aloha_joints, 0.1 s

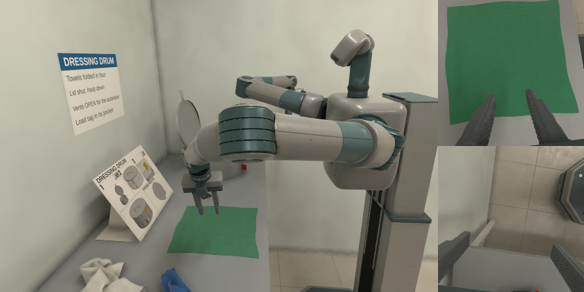R joints 104 22 80 117 77 88 40, 207 -670 263, 0 0 -100, 0 100 0, 128. L joints 111 40 -124 110 -67 49 -30, 558 140 154, -4 -34 -94, -100 -5 6, 48. Torso joints 713. Base. Camera 384 977 667, 14 -94 -31, -99 -14 -4
[1.931, 0.692, -2.165, 1.928, -1.178, 0.863, -0.520, 0.37, 1.812, 0.386, 1.395, 2.048, 1.336, 1.543, 0.691, 1.00, 0.713, 0.000, 0.000, 0.000]

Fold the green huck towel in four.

[1.949, 0.672, -2.204, 1.940, -1.313, 0.924, -0.494, 0.37, 1.811, 0.387, 1.396, 2.048, 1.336, 1.543, 0.691, 1.00, 0.713, 0.000, 0.000, 0.000]
